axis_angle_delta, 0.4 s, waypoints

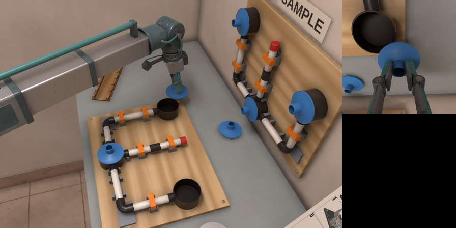R 786 331 953, 13 0 -99, -1 100 0, 23. Base. Camera 525 -455 1662, 20 66 -72, 96 -28 1

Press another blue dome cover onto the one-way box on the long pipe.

position: -4.7 -4.3 -0.5; rotation: -0.72 0.67 -0.17 0.2; gripper: 1.3
base: 0.0 0.0 0.0
